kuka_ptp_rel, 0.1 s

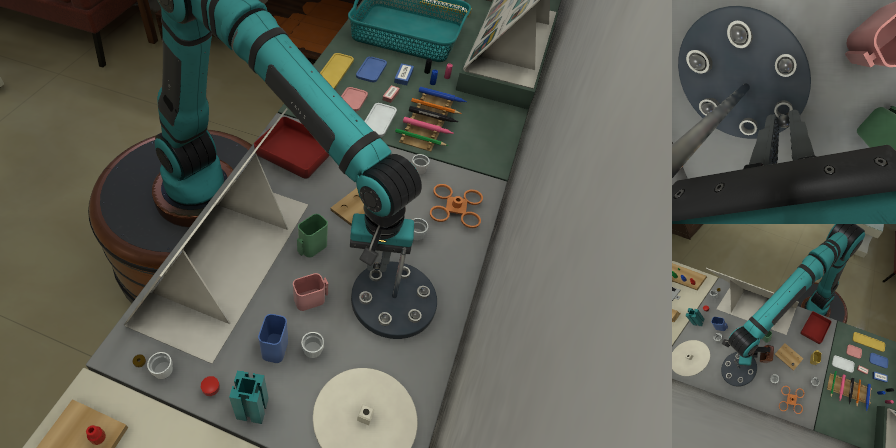R joints 11 15 94 0 71 -129, 781 -136 63, 0 0 -100, -88 -48 0, 14. Base. Camera 1050 -690 932, -35 52 -78, 81 58 3

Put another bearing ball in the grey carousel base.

PTP_REL {A1 0.02, A2 0.20, A3 0.21, A4 0.00, A5 -0.41, A6 -0.02}
GRIP(0.4)
